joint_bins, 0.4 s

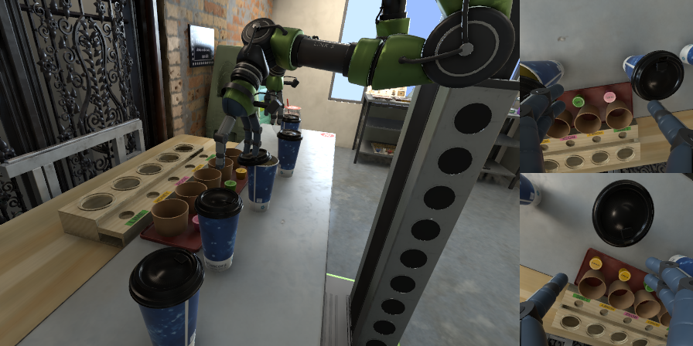R joints -26 -18 113 -40 -91 -96, 351 -167 217, 0 0 -100, -50 87 0, 97, tips 0 -58 145, 12 57 147, -12 56 147. L joints -16 -21 115 -44 -95 -91, 336 234 220, 1 6 -100, 24 97 6, 105, tips 0 62 145, 12 -60 147, -12 -60 147. Torso joints 824. Base. Camera 166 746 438, 20 -88 -43, -96 -26 7

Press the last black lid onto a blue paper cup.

146 155 108 144 164 69 198 128 128 129 128 128 128 128 128 128 72 142 118 135 106 149 211 128 128 128 128 128 128 128 128 128 128 128 128 128
